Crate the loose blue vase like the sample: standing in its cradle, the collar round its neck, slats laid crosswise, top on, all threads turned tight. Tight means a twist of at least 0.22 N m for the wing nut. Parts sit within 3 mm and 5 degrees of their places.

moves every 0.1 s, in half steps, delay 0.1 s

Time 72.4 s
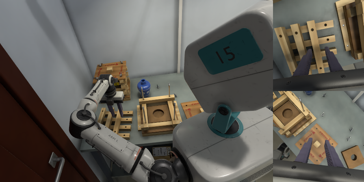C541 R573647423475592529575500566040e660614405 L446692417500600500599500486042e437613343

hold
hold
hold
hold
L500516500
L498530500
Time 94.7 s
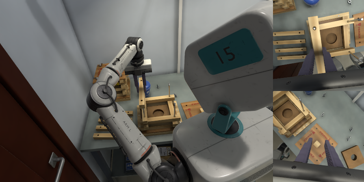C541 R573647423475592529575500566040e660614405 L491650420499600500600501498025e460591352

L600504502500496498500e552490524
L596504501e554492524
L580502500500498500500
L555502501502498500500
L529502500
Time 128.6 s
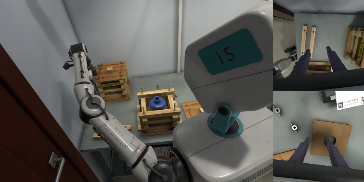C541 R626702458500600500594500467057e671634399 L426648419500600500481500598053e447604351

R499500504 L500500500
R497504507500498500500
R497512505
R498522500
R500522500
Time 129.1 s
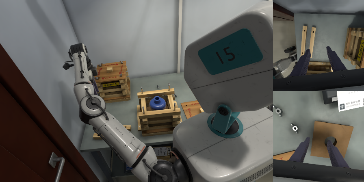C541 R626703459500600500595500467057e671634399 L426648419500600500481500598053e447604350

R500516500
R500508500
hold
hold
R500500500500500500497
hold
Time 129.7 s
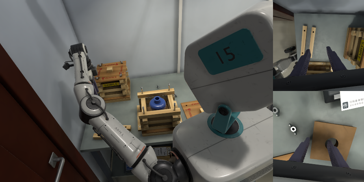C541 R626707459500600500595500468057e671635400 L426648419500600500481500598053e447604350

hold
hold
R500500500500500500497
hold
R500500500500500500497
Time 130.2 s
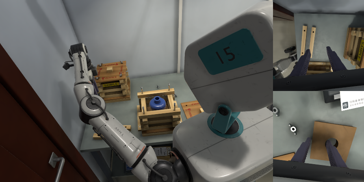C541 R626707459500600500595500468051e671635400 L426648419500600500481500598053e447604350

hold
R500500500500500500497
hold
R500500500500500500497
hold
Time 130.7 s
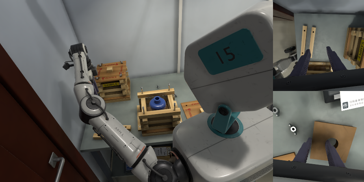C541 R626707459500600500595500468045e671635400 L426648419500600500481500598053e447604350

R500500500500500500497
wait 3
R496468499500504500500
R489434496500508500500
R480412492500514500500
R473402489500520500500
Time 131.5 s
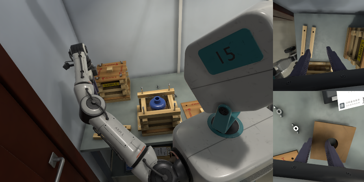C541 R625700459500600500594500465041e671634400 L426648419500600500481500598053e447604350

R471396490500522500500
R469396488498522500500e480462514
R467398488498524500500
R467402486500526498500
R460424484500530498500
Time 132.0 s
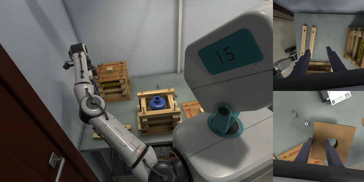C541 R617674456500600500585500448041e666625403 L426648419500600500481500598053e447604350

R451448481500534500500
R449470482500536500500
R449482482500538500500
R451486479498538500500e477468507
R451484481498538500500e478464502
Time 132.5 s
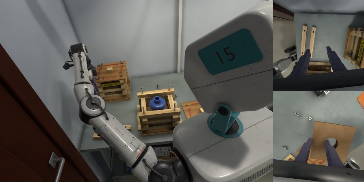C541 R605658451500600500565500424041e658618408 L426648419500600500481500598053e447604350

R449484482500538502500e475472507
R449486482500538500500
R449484482500536500500
R449484482500536502500
R449484480500538502500
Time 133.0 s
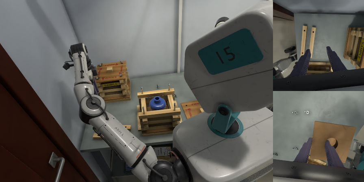C541 R589653445500600500530499405041e651610410 L426648419500600500481500598053e447604350

R451484479500538500500
R449484482498538500500
R449486482498538502500
R451486481500536502500
R451484481500536500500e463470499
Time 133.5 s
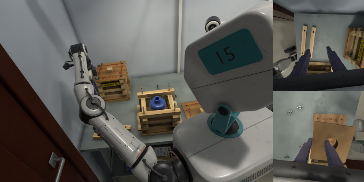C541 R575649440499600499494499400041e642605413 L426648419500600500481500598053e447604350

R449484480500538500500
R449484480500538500500
R451486481500538500500
R449486482500536502500
R449484482500536502500
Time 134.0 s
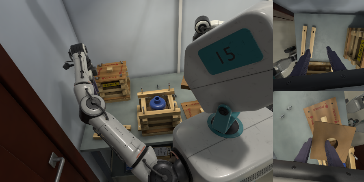C541 R561645435500600499459499409041e630597412 L426648419500600500481500598053e447604350

R449484480500538500500
R449484480500538500500
R449484482500536502500
R451484481500536502500
R451484481500538500500
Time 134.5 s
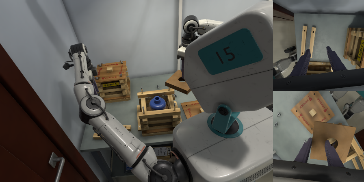C541 R547640429499600500429499429041e618592411 L426648419500600500481500598053e447604350

R449486482500538500500e453476481
R449486482500538502500
R449484482500536502500
R451486481500536500500
R449488480500538500500
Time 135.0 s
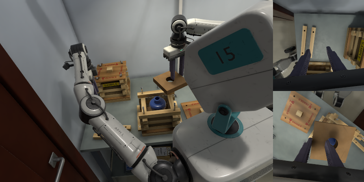C541 R533636424499600500409499459041e605586406 L426648419500600500481500598053e447604350

R449496480500536502500
R454528483500534502500
R458558486500532500500
R469566490500524500500
R480556492500514502500
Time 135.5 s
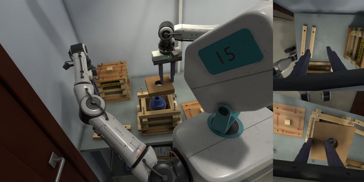C541 R520641419499600501400499492041e593586403 L426648419500600500481500598053e447604350

R493530495500506502500
hold
R500500500
hold
R500504502
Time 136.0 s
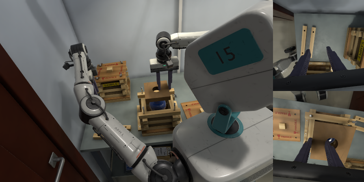C541 R517649418498600501400498499041e592587404 L426648419500600500481500598053e447604350

R501520504
R501540504
R501546504
R500542502
R500534500
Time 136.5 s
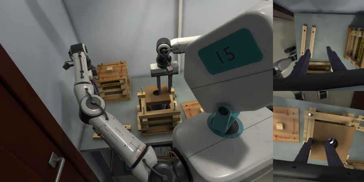C541 R517656419498600501400498499041e593589406 L426648419500600500481500598053e447604350

R500526500
R500522500
R500520500e498500500
R500514500
hold
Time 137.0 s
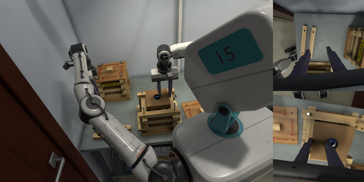C541 R517664419499600501400499499041e593591408 L426648419500600500481500598053e447604350

hold
hold
R500500500500498500512
hold
hold
hold
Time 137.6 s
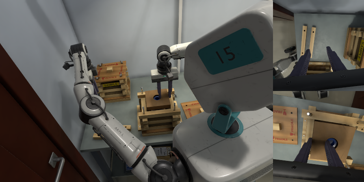C541 R517664419498600501400498498049e593591408 L426648419500600500481500598053e447604350

hold
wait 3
R511478512500506500500
R522456528500512500500 L502504500500500500494
R536450548500518500500 L505524495500504500500e486500480
R550458563500526500500 L508550490500508500494
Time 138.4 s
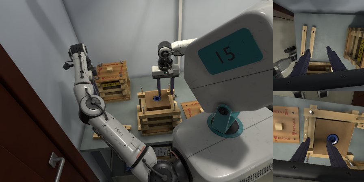C541 R520660422498600501400498502053e595590408 L427648419500600500481500598053e446604350

R556468574500530498500 L511574483500512500496
R559476578500530498500 L513588483500514500500
R561484577500530498500 L514592481500516498500
R561490579500532500500 L516590480500516498500e471526469
R561492581500532500500 L516590480500516500500
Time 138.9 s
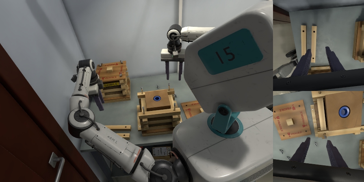C541 R533651439499600501404499526053e603590410 L429666415500600500491500600047e437610340

R561492579500530498500 L514592481500514500500
R559492578500530498500 L512592481500514498500
R556490574500530500500 L513586483500514498500
R547492562502524500500 L512568487500512500500
R534494544502518498500 L508548490500508500500e494512493
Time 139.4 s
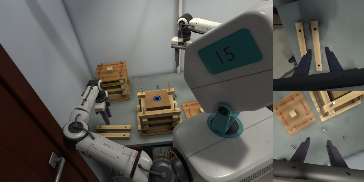C541 R552649463499600499417500556053e606595413 L434694410500600500507500600042e431619335

R517498523 L505524493
L502506498
hold
hold
L498516500
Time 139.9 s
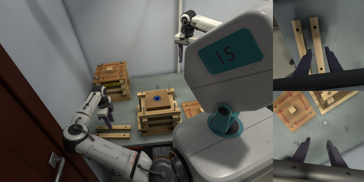C541 R557648470500600500422500563053e605597414 L435700408500600500511500599042e430620334

L496530499
R500500500 L496530499
L498522500
L500512500
hold
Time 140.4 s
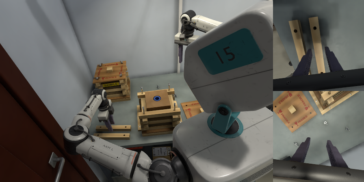C541 R557648470500600500422500563053e605597414 L434706408500600500511500599042e430623335

hold
L500498500500500500460
L500498500500500500460
L500500500500500500460
L500500500500500500460
hold
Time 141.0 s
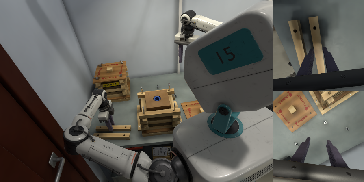C541 R557648469500600500422500563053e605597414 L434706408500600500511500599026e430623335

hold
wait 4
L502470500500502500500
L504436501
L515412503500508500500e507464494
L526402505500512500500e512456500
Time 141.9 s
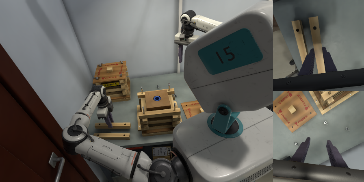C541 R557648469500600500422500563053e605597414 L435697408500600500512500599025e430621334

L531398504500514500500e515456503
L533398503500516500500e517460505
L532398506500516500500e520462510
L532398506500514500500e523460514
L532398506500514500500e526460515
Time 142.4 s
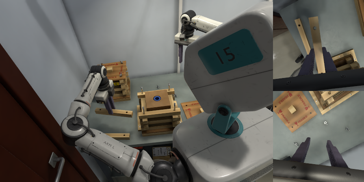C541 R557648469500600500422500563053e605597414 L444669409500600500526500596025e434609334

L534402505500516500500e530458518
L548420506500524500500
L563440510500530500500
L572468512500534500500
L574492511500536498500
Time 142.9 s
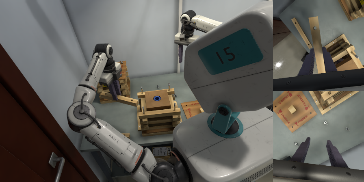C541 R557648469500600500422500563053e605597414 L457647411500600500547500588025e442599339

L574504511498536498500
L576504511500536500500e524492526
L578502511500536500500e528490525
L578502511500536498500e528492527
L576504511500536498500
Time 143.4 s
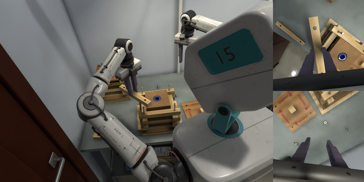C541 R557648469500600500422500563053e605597414 L479647414500600499575500566025e448597347

L576502511500536500500
L576502511502536500500
L578502513502536498500
L576502511500536498500
L576502511500536500500e547494531
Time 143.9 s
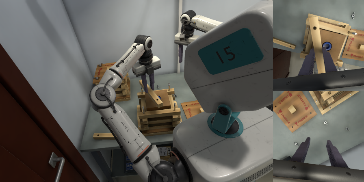C541 R557648469500600500422500563053e605597414 L500648418500600500593500536025e458597356

L576502511500536500500e551494528
L573500510500536500500
L559500508500530500500
L542502508502520500500
L521502504502510498500
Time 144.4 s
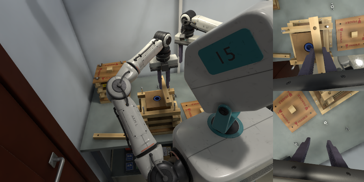C541 R557648470500600500422500563053e605597414 L519649420499600499600501505025e471597364

L506500501
hold
hold
L514500499
L526502499
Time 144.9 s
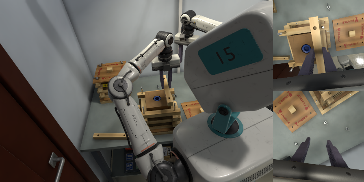C541 R557648469500600500422500563053e605597414 L521649420501600500600499503025e472597365

L531504500500502502500
L528506498
L516508499
L506510499
L500512500
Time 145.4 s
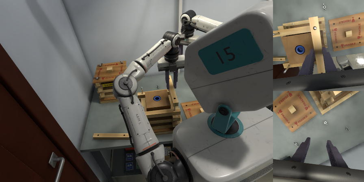C541 R557648470500600500422500563053e605597414 L527650420500600500600500501025e476597367

L500518500e498502500
L500536500e493508504
L500550500e489516506
L498550500e489518508
L500538500500500500510e491516506
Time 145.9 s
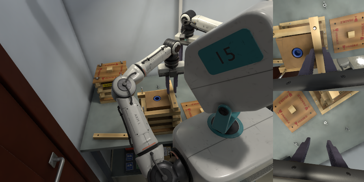C541 R557648469500600500422500563053e605597414 L527660420500600500600500502025e475600368

L500520500500500500506e496508503
hold
hold
hold
hold
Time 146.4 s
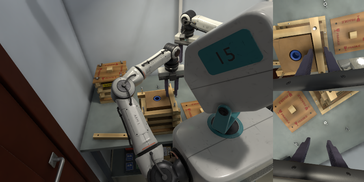C541 R557648469500600500422500563053e605597414 L527664420500600500600500501035e473602368

hold
hold
hold
L487482495500494500511
L469464490500486500500
L446468485500476498500
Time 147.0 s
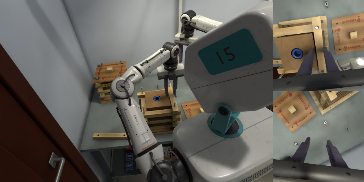C541 R557648470500600500422500563053e605597414 L525661420500600500600501505031e473601368

L427480480500468500500
L418486478498464500500e445488458
L420486478498464500500e448488455
L422486477500464500500e448494455
L420488478500464500500e450498455
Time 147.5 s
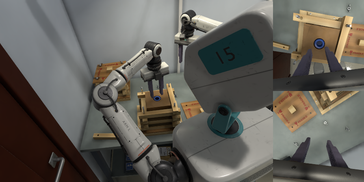C541 R557648469500600500422500563053e605597414 L505655414500600500593500536042e459598357

L418492478500466500500e454500454
L420500476498466500500e456504456
L420516476498464502500e457512458
L420530478498464502500e457518458
L422546479500466500500e457524458
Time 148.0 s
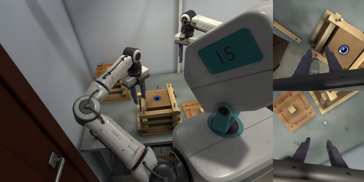C541 R557648469500600500422500563053e605597414 L482656407500600500576500565042e445599344

L422560479500466500500e457532458
L424568479500468500500e461534461
L427570480500468500500
L429568480500468502500
L428568478498468502500
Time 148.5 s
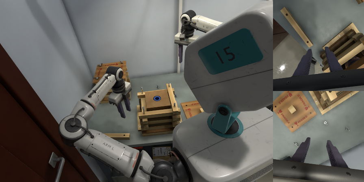C541 R557648469500600500422500563053e605597414 L461674402501600500551499586042e434608333

L426570478498468500500
L427570480500468500500
L427568480500468502500e483526467
L430566479500470502500
L444552485500476502500
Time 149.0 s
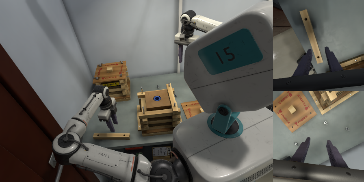C541 R557648469500600500422500563053e605597414 L441693396500600500522500597042e427617323

L459538490500482500500
L478520494
hold
L500500500500500502500
hold
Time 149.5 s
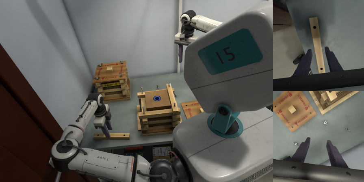C541 R557648469500600500422500563053e605597414 L433700394500600500512500599042e425622320

hold
L500514500
L498530498
L498530498
L498522500
